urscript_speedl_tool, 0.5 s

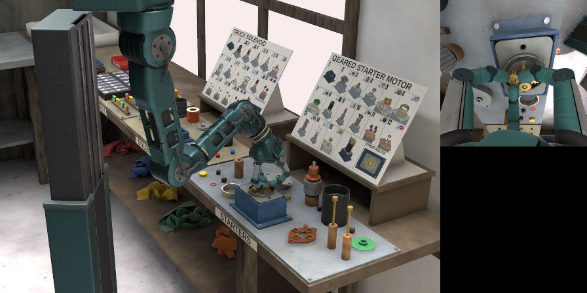R 132 868 1693, 3 100 3, -99 3 12, 16, tips 0 -16 137, 14 8 136, -15 9 137. Base. Camera 951, 0 40 92, 100 0 0

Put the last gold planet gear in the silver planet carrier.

speedl(in_tool([-0.017, -0.012, -0.043, 0.01, 0.01, 0.24]), a=5)
rq_move(213)
set_thumb([0.000, -0.005, 0.000])
set_index([0.004, 0.002, 0.000])
set_middle([-0.003, 0.002, 0.000])
set_base([0.000, 0.000, 0.000])
